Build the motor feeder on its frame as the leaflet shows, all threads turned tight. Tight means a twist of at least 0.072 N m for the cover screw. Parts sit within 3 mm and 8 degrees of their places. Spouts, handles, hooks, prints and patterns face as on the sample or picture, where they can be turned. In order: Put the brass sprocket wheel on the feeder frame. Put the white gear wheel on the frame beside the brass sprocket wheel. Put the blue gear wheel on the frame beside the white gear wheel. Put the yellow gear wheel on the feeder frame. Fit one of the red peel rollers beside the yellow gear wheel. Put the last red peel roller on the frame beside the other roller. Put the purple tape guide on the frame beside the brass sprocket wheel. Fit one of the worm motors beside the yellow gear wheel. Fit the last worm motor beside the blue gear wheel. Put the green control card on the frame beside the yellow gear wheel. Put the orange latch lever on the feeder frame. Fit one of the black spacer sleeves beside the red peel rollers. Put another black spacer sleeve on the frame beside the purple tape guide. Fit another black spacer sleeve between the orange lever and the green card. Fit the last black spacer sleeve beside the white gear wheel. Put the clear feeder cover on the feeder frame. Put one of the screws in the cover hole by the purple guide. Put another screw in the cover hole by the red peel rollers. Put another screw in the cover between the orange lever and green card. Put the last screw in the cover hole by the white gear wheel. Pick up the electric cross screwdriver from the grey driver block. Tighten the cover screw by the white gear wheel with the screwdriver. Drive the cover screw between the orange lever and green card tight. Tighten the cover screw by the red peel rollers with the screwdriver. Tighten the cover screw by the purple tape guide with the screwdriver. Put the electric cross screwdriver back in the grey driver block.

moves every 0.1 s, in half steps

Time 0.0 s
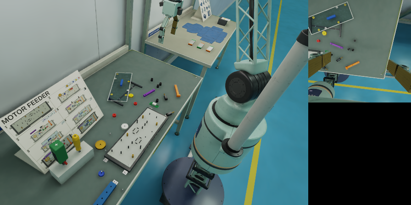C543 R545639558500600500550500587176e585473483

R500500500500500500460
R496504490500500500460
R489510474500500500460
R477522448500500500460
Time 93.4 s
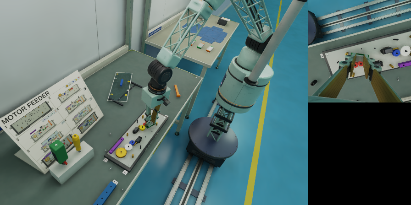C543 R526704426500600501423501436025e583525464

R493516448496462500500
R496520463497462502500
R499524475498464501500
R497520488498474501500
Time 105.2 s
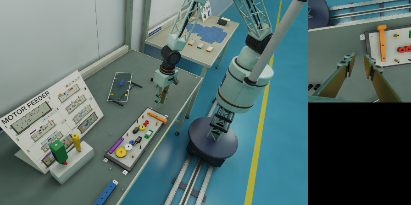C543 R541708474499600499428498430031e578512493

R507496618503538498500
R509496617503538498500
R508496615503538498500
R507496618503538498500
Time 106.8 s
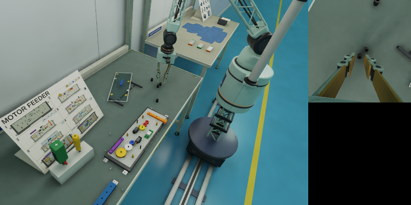C543 R546713542500600500400500500031e568512542

hold
R500514500
R500528500
R500536500
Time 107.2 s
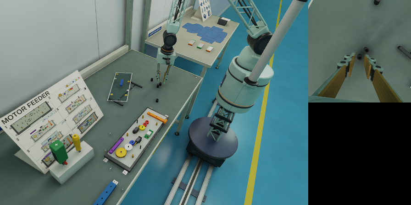C543 R546716542500600500400500500031e566515542

R500528500
R500518500
hold
R500502500
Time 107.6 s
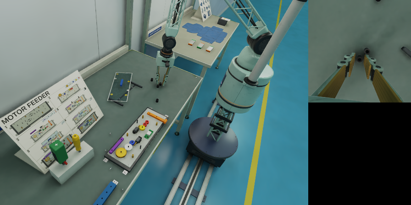C543 R546720542500600500400500500031e563518542

R500500500500500500483
R500502500
hold
hold
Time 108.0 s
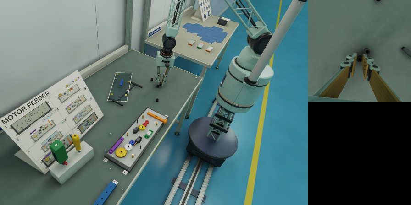C543 R546720542500600500400500500018e563519542

hold
hold
R500500500500500500496
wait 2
R500482500
R498464497
R493442478
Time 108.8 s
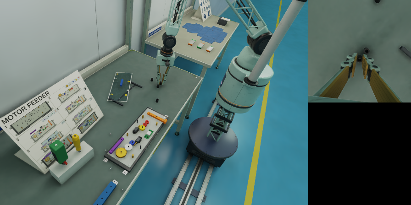C543 R546717542500600500400500499018e566516541

R485438453
R476456423
R468482402
R462500394
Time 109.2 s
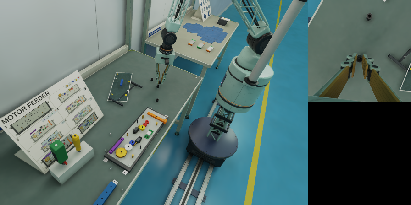C543 R541708528500600501400500500018e572509530

R466500392
R466498392
R466500392
R465500390
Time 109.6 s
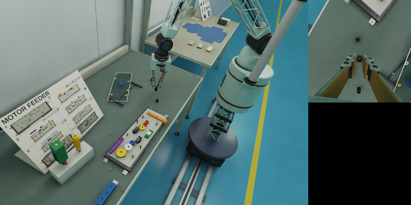C543 R534707506501600502400501500018e572511513

R466500392
R466500392
R464498393
R466500392
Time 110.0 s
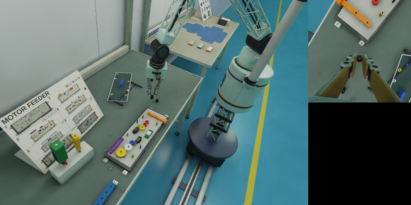C543 R528707487501600502400501500018e573515499

R466500392
R465500390
R464498393
R467500401
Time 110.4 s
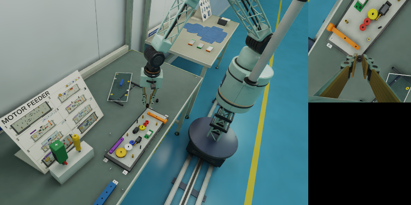C543 R520707462501600502400501500018e574520486

R471500415
R480500437
R488502462
R494504483
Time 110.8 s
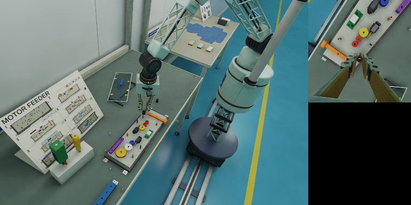C543 R515706449500600502400501500018e574525478

R497506495
R498506501
hold
hold
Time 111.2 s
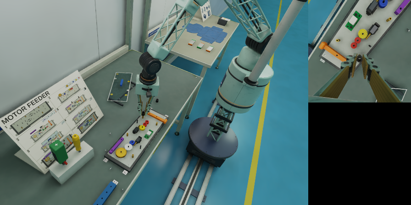C543 R515707448500600500400500500018e574525478

hold
R502506499
R502510499
R500510500
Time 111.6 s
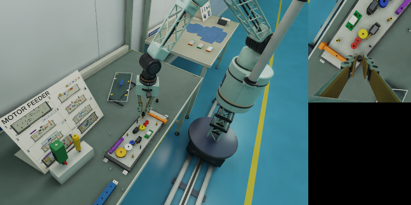C543 R515709448500600500400500500018e574526478

R500506500
R500504500
R500506500
hold
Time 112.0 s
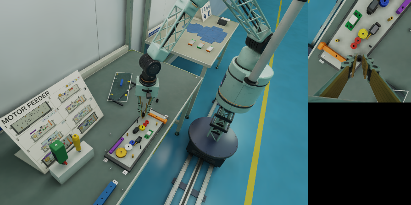C543 R515710448500600500400500500018e573527478

hold
hold
R500508500
R500518500
R500522500
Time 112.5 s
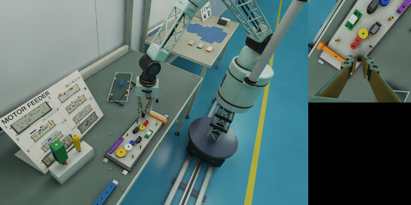C543 R515711448500600500400500500018e572528477

R500520500
R500512500
R500508500498500501510
R500502500498500501507
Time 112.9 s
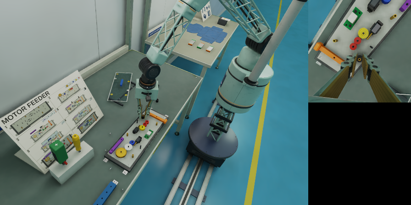C543 R515715448500600500400500500018e571530477

R500502500500500500500
hold
hold
hold
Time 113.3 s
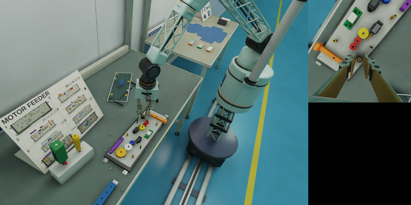C543 R515715448500600500400500500025e571530477

R501480502
R501462509500500500506
R506454541
R511466578
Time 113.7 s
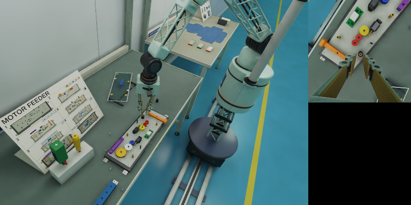C543 R516708453499600500400499499030e573525480

R512482606
R515494615
R515504615
R516506617
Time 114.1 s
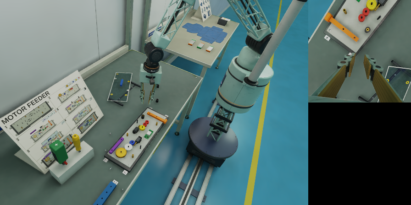C543 R519707476499600499400499499031e572518494

R515504618
R515504618
R515502615
R516504617
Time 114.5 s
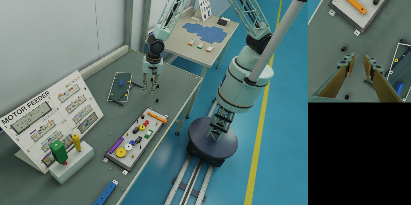C543 R522707497499600499400499499031e570515510

R515504615
R516506617
R515504618
R513504616
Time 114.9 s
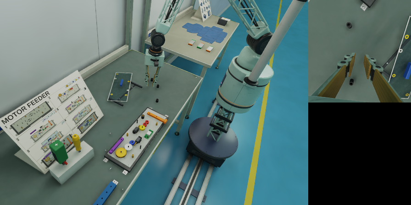C543 R525708524499600499400499500031e568514527

R515504615
R515504615
R513508608
R511512594
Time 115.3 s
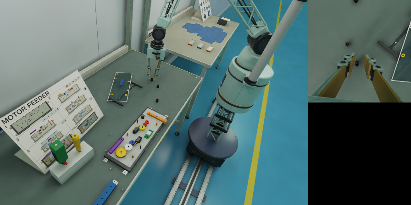C543 R529710547500600499400500499031e568513545

R509518563
R505520530
R501516509
hold
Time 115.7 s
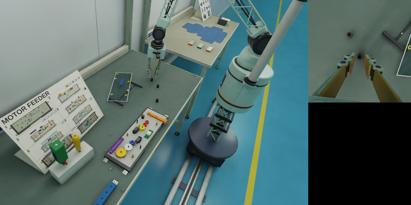C543 R529713553500600499400500500031e566516551

R500502500
hold
hold
hold
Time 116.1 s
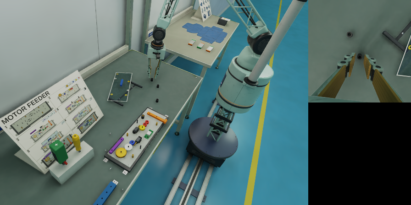C543 R530713553500600500400500499031e566516551

R500514500
R500526500
R500534500
R500528500
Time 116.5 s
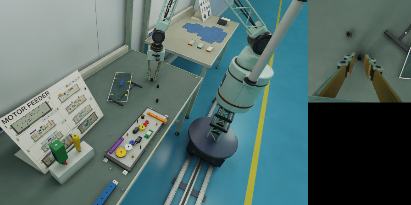C543 R530718553500600500400500500031e563519551

R500520500
hold
R500502500
R500500500500500500483
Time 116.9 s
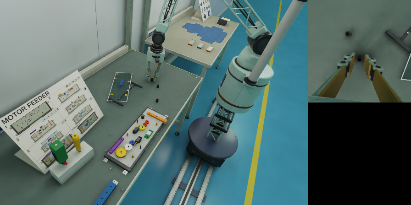C543 R529720553500600500400500500031e562522551

hold
R500500500
hold
hold
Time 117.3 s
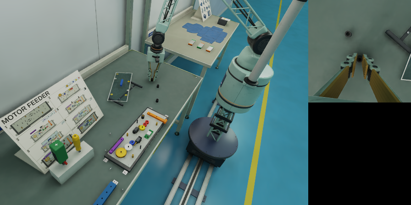C543 R529720553500600500400500500017e562522551

hold
R500482496
R497462488
R491442459
R483440428
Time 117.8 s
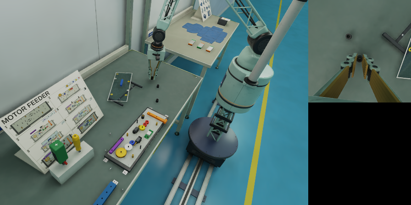C543 R529713550499600500400499500017e565516548

R475456400
R474476389
R470494384
R471496381
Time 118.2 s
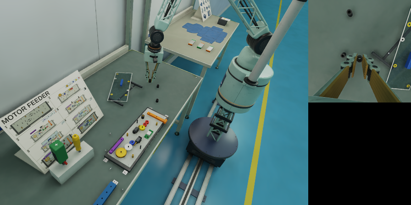C543 R524707529501600502400501500017e568513531

R471496381
R471498381
R472498383
R470498384
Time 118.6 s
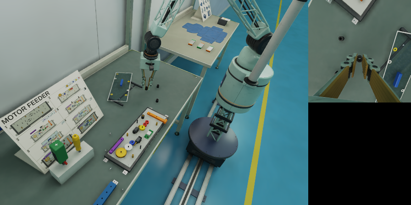C543 R517706505501600502400501500017e568516514

R472498383
R471496381
R472496383
R472498383
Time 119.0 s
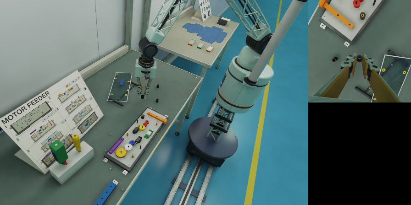C543 R511705481501600502400501500017e569520499

R472498383
R470498384
R470498384
R472498383
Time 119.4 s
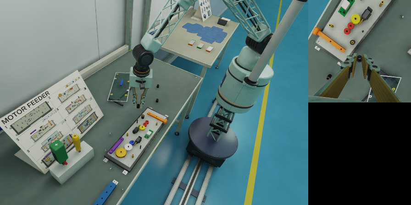C543 R506704457501600502400501500017e570526485

R472496383
R472496383
R470498384
R471500386
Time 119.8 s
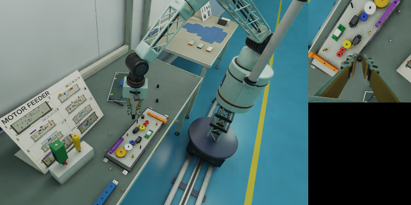C543 R500703433501600502400501500017e571534472

R473504392
R477510406
R482516433
R488518462
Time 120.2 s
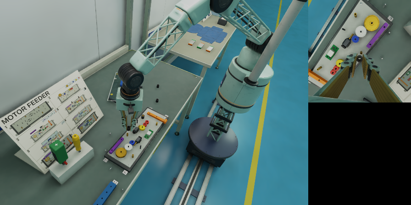C543 R495705414501600502400501500017e571545461

R493516485
R498512497
hold
R501502502
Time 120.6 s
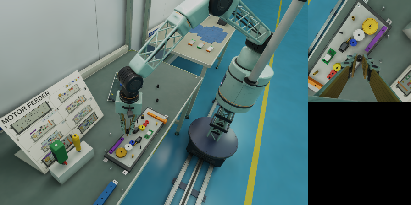C543 R494707412500600500400500500017e570547461

hold
hold
hold
R500504500
R500508500
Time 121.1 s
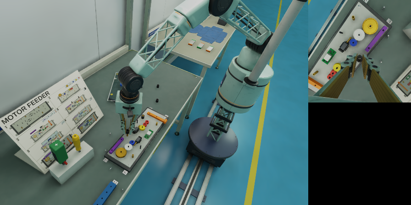C543 R495708412500600500400500500017e570547461

R500510500
R500506500
R500506500
hold
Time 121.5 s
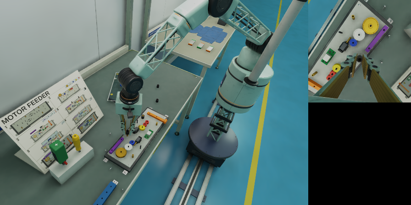C543 R495709412500600500400500500017e570548460

R500504500
hold
hold
R500510500
R500518500
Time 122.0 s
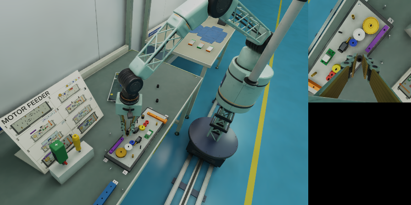C543 R495711412500600500400500500017e570548460

R500522500
R500518500
R500514500
R500510500500500500510
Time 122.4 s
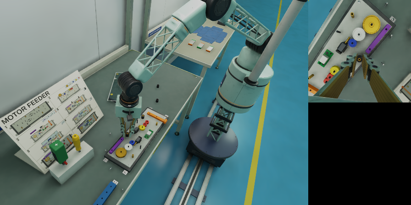C543 R494714412500600500400500500017e569551460

R501504502500500500507
hold
hold
hold
hold
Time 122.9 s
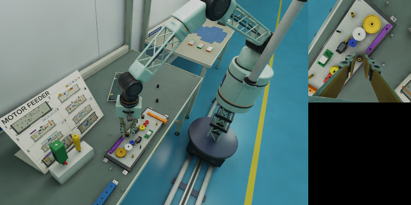C543 R495715412500600500400500500025e568551460

hold
R500480500
R503460508500500500506
R515452540
R530464578
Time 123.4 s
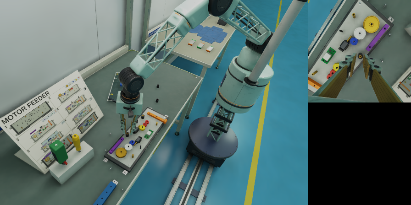C543 R496708415500600500400500499027e570545462

R538480603
R541490611
R542500613
R541502616
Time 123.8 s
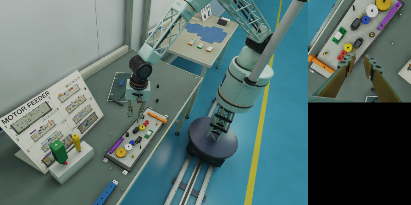C543 R504706437499600499400499499031e572531474

R541500616
R542500613
R542500613
R542500613
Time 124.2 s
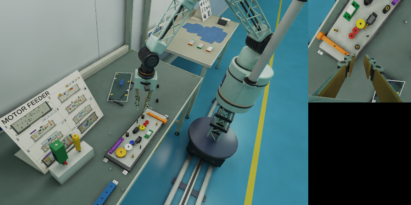C543 R513706460499600499400499499031e572522487

R543500615
R542500613
R542500613
R540502614
